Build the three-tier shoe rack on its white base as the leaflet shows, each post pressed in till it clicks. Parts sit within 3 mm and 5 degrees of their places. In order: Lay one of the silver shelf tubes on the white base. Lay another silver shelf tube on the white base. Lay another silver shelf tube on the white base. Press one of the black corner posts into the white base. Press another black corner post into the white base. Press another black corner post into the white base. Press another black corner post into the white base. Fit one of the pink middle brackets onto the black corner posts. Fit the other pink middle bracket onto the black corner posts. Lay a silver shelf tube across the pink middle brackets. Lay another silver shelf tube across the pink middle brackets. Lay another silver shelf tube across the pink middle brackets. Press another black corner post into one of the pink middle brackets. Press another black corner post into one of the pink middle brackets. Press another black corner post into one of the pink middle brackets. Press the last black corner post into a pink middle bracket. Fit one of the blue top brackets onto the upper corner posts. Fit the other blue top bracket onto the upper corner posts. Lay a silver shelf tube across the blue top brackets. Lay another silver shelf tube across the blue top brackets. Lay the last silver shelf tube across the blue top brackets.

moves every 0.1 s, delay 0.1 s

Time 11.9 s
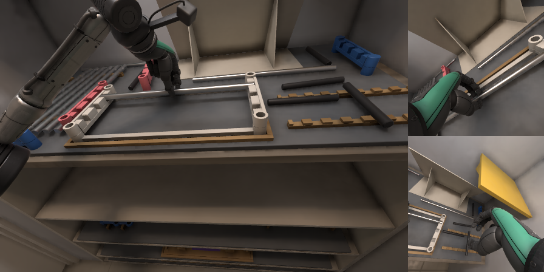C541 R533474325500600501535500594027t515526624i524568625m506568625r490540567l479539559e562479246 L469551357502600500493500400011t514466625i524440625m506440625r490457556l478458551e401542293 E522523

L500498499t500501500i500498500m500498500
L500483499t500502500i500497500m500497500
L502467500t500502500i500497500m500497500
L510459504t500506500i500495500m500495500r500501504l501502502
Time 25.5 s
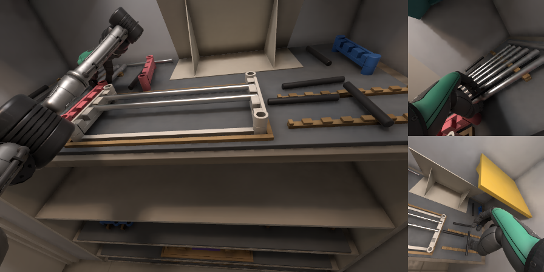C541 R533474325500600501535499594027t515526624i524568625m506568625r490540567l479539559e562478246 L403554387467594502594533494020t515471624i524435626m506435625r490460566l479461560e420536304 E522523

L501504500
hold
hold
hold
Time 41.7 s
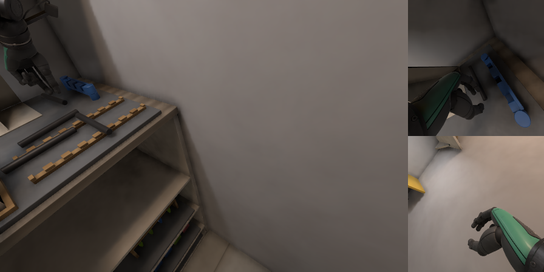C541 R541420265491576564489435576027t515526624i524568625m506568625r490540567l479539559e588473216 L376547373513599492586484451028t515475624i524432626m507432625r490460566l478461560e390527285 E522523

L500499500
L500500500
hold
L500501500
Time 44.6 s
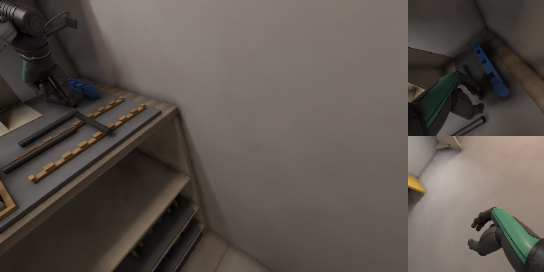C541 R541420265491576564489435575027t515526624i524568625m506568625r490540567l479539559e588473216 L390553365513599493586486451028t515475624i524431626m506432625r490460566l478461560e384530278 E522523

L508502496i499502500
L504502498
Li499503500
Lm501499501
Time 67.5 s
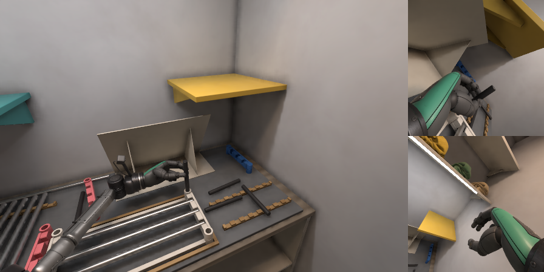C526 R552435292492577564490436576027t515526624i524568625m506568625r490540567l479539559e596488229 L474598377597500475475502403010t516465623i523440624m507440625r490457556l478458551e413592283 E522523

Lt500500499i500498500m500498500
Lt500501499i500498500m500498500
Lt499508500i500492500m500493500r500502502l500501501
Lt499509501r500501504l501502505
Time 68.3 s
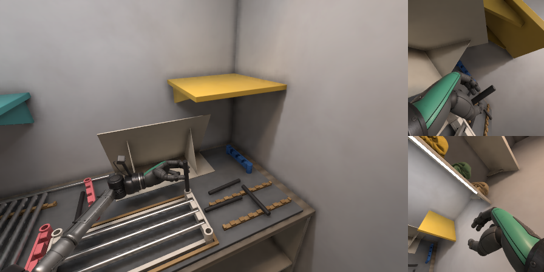C526 R552435292492577564490436576027t515526624i524568625m506568625r490540567l479539559e596488229 L474598377597500475475502403028t515475624i524431625m506433625r490460563l478461556e413592283 E522523

L494498502i500501500m500499501r500500502
L483496505501500501500r500500502
L473493506503502502500
L470492501508504505500
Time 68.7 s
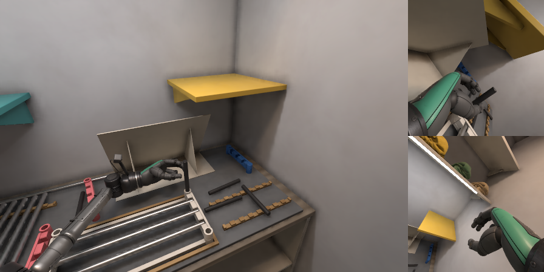C526 R552435292492577564490436576027t515526624i524568625m506568625r490540567l479539559e596488229 L471597378597500475475502403027t515474624i524433625m507432626r490460565l479461559e413592284 E522523

L474492495512506508500
L482494489514506509500
L487495485514507509500
L489497483514507509500
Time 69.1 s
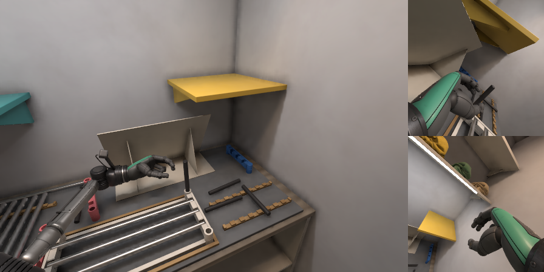C526 R552435292492577564490436576027t515526624i524568625m506568625r490540567l479539559e596488229 L460595375594515469467514407027t515474624i524433625m507432626r490460566l479461559e409587285 E522523

L490496483514507509500
L489495484514507509500
L489494483515508509500
L489494482515508509500
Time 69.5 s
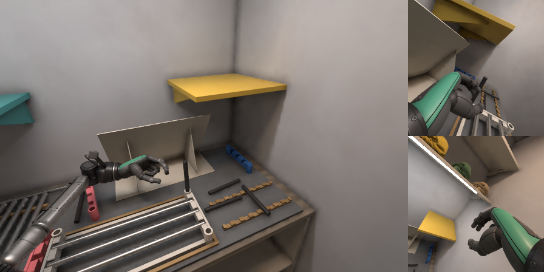C526 R552435292492577564490436576027t515526624i524568625m506568625r490540567l479539559e596488229 L456594368587534465455527415027t515474624i524433625m507432626r490460566l479461559e404585283 E522523

L489494481514507509500e483491490
L488493480514507509500
L489494481513507509500
L491495485511506507500
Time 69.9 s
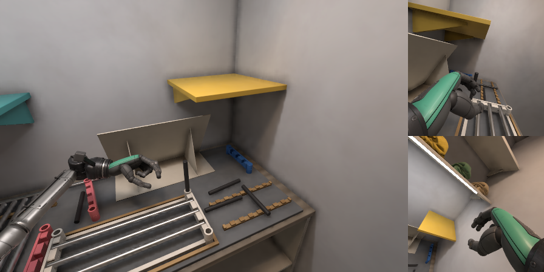C526 R552435292492577564490436576027t515526624i524568625m506568625r490540567l479539559e596488229 L451592360578553466443536426027t515474624i524433625m507432626r490460566l479461559e398582279 E522523

L494496490508504505500
hold
hold
hold
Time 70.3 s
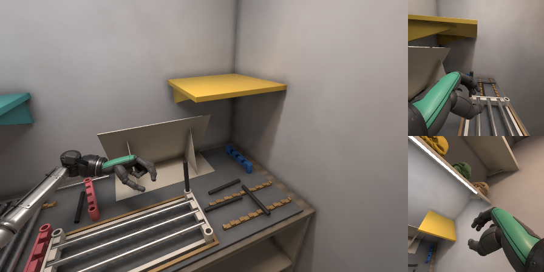C526 R552435292492577564490436576027t515526624i524568625m506568625r490540567l479539559e596488229 L449591357573561468437539432027t515474624i524433625m507432626r490460566l479461559e394580276 E522523

B499502504
B496507516
B492515534
B488523552
B485529563
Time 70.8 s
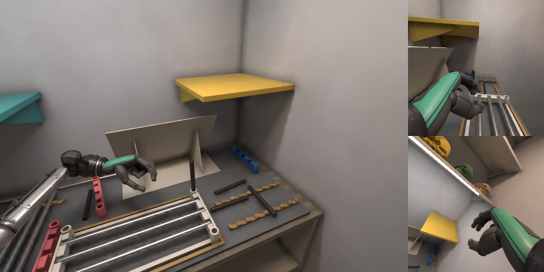C526 R552435292492576564491436576027t515526624i524568625m506568625r490540567l479539559e594488229 L449591357572561467437538432027t515474624i524433625m507432626r490460566l479461559e393580276 E522523

B484530566
B486527561
B489521549
L505498498 B493514532
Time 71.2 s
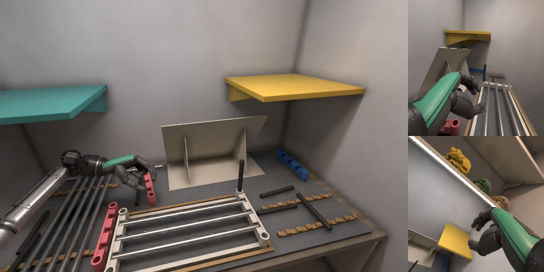C526 R551435292492577564490436576027t515526624i524568625m506568625r490540567l479539559e597488229 L449591357573560467438539432027t515474624i524433625m507432626r490460566l479461559e396580276 E522523

hold
hold
hold
hold
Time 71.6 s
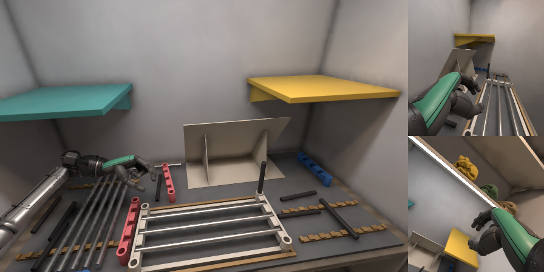C526 R552435292492577564490436576027t515526624i524568625m506568625r490540567l479539559e596488230 L449591357573560468438539432027t515474624i524433625m507432626r490460566l479461559e395581276 E522523

hold
hold
hold
hold
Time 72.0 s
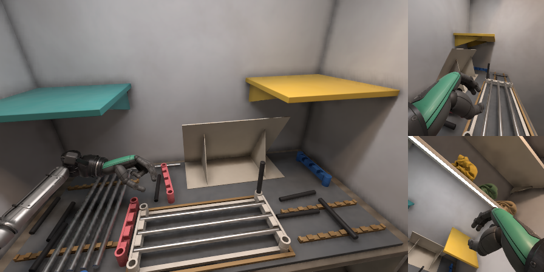C526 R552435292492577564490436576027t515526624i524568625m506568625r490540567l479539559e596488229 L449591357573560467437539432027t515474624i524433625m507432626r490460566l479461559e394580276 E522523

hold
L499503506504502503500t500496500i500504500m500505500
L497508512508504505500t500495500i500505500m500506500
L496512518512506508500i500505500m500506500
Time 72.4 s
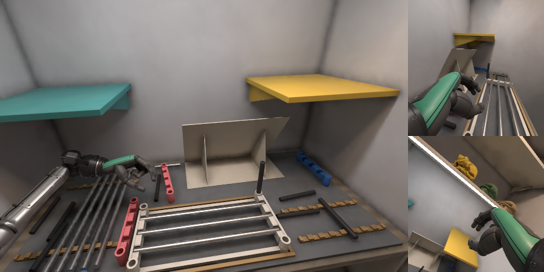C526 R552435292492577564490436576027t515526624i524568625m506568625r490540567l479539559e596488229 L449592358572562468436539433025t515473624i524434625m507433626r490460566l479461559e395580277 E522523

L496515521514507509500t500496499i499503499m500503499
L495515523516507510500t501480493i498510496m499510495r500500498l500500498
L495515523516507510500t500499500i500501500m500502499r499500500l500500501
L496514521516507510500t501490497i499505499m500506498r500500499l500500499
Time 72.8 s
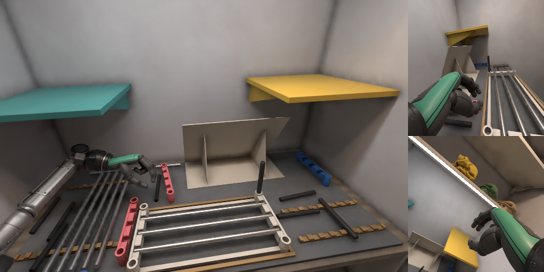C526 R552435292492577564490436576027t515526624i524568625m506568625r490540567l479539559e596488229 L447598366561575474426542447007t516463623i523441624m506441624r490460565l479461559e400578286 E522523

L496514520516507510500t502482492i499510497m499509496r500500497l500500498
L496513519516507511500t499507502i501497501m500496502r500500501l500500501
L496512519516507511500
L497512518515507510500r500500502
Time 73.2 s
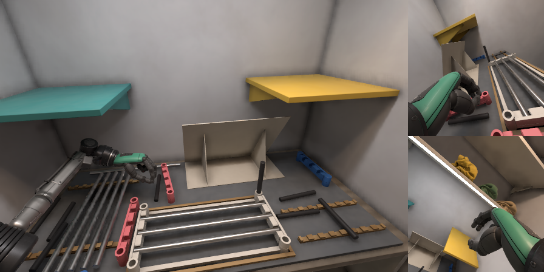C526 R552435292492576564490436576027t515526624i524568625m506568625r490540567l479539559e596488229 L444604375546588487415539464000t516455620i523445624m505446622r490460564l479461558e405575294 E522523

L497513517515507510500
L499517513513506508500
L501519508509504506500
L502514503505502503500
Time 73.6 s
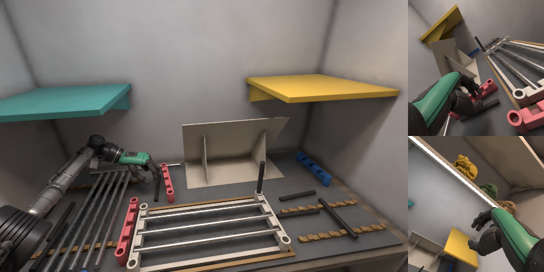C526 R552435292492577564490436576027t515526624i524568625m506568625r490540567l479539559e596488229 L442610382533594501408533480013t515467624i524440625m506439625r490460566l479461560e409572298 E522523

hold
L500500500
hold
hold
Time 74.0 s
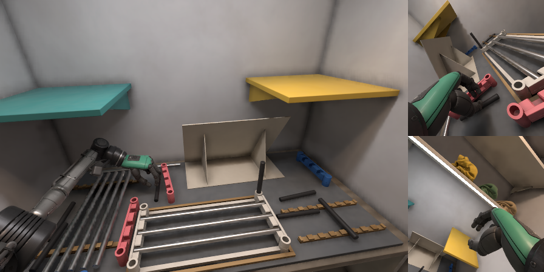C526 R552435292492577564490436576027t515526624i524568625m506568625r490540567l479539559e596488229 L443614383531595505406531484013t515468624i524439625m506439625r490460566l479461560e410573299 E522523

L502511500
L503522500500500499500
L504523500
L503516500
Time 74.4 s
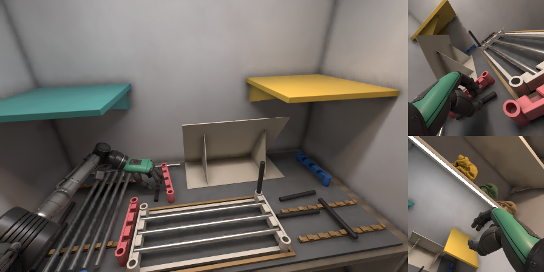C526 R552435292492577564490436576027t515526624i524568625m506568625r490540567l479539559e596488229 L444620383531595504407532484013t515468624i524439625m506439625r490460566l479461560e412574299 E522523

L502509500
L501507500
L498503500
L495501499
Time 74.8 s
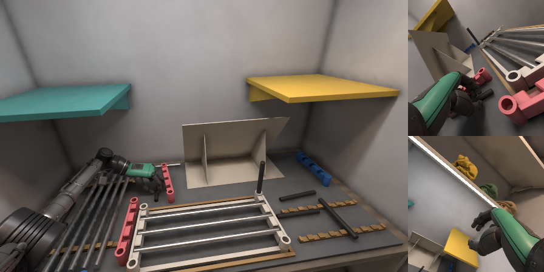C526 R552435292492577564490436576027t515526624i524568625m506568625r490540567l479539559e596488229 L444623383531595505407532484013t515468624i524439625m506439625r490460566l479461560e414575299 E522523

L492500499
L491500498
L491500498
L491499498
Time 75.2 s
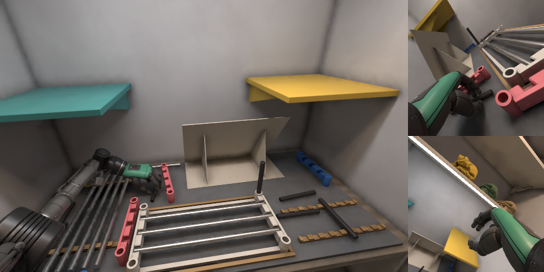C526 R552435292492577564490436576027t515526624i524568625m506568625r490540567l479539559e596488229 L441624383531595505407532484013t515468624i524439625m506439625r490460566l479461560e413575299 E522523

L494499499
hold
hold
L500501502500504500500t500503500i500496500m500496500
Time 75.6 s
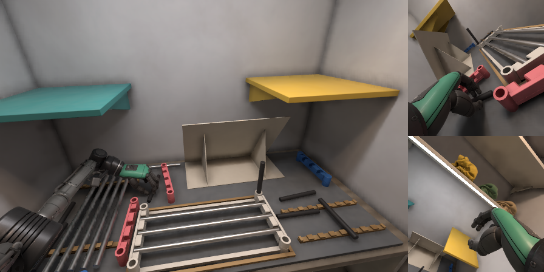C526 R552435292492577564490436576027t515526624i524568625m506568625r490540567l479539559e596488229 L439624382531595505407532484013t515468624i524439625m506439625r490460566l479461560e412574299 E522523

L500501502500508501500t500505500i500495500m500493500
L502500502499506507500
L503501501499503515500m500498500
L503503500499500519500
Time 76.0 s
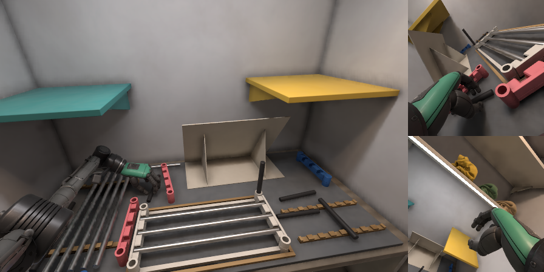C526 R552435292492577564490436576027t515526624i524568625m506568625r490540567l479539559e596488229 L440624383526597502404526490022t515471624i524435625m506433625r490460566l479461560e416571303 E522523

L502503500499500519500t500502501m500501500
L502502500499500512500t500503501
L501501500
hold
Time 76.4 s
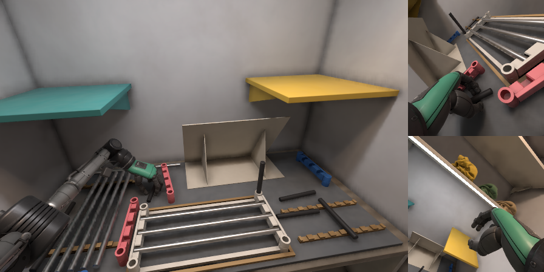C526 R552435292492576564490436576027t515526624i524568625m506568625r490540567l479539559e596488230 L440625383505600500401505490023t515472624i524435625m506434625r490460566l479461560e415571303 E522523

hold
hold
Lt500496500i500504500m500505500
Lt500495500
L500500500i500504500m500505500
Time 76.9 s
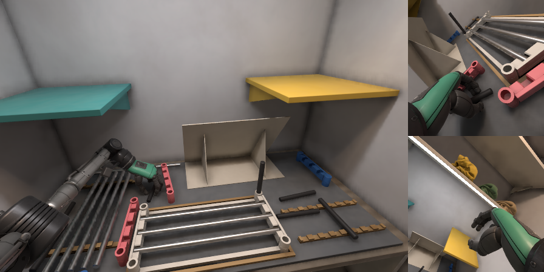C526 R552435292492576564490436576027t515526624i524568625m506568625r490540567l479539559e596488229 L440625383505600500401505490021t515471624i524435625m506435625r490460566l479461560e414571303 E522523

L500500500t500495500i500504500m500505500
Lt500499500i500504500m500501500
Li500504500
Lt500498499i500501500m500502499
